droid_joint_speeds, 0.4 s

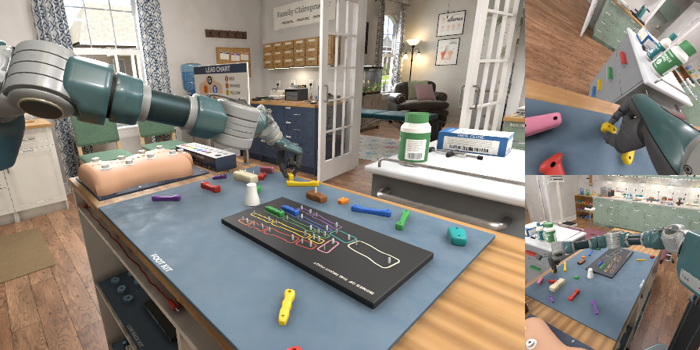R joints 54 59 -53 59 36 -73 74, 583 -595 32, -1 0 -100, 30 -95 0, 4, tips 15 34 124, 16 62 125, 6 44 68, -10 40 60, -21 40 54. Torso joints 723. Base. Camera -478 -523 362, 95 2 -30, 1 -100 -4

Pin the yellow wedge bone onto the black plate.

[-0.09, 0.28, 0.08, 0.42, 0.12, -0.13, 0.03, 1.00, 0.000, 0.000, 0.000, 0.000, 0.000, 0.000, 0.000, 0.000, -0.008, 0.000, 0.002, -0.003, -0.001, 0.003, -0.005, 0.000, 0.000, 0.000, 0.000]
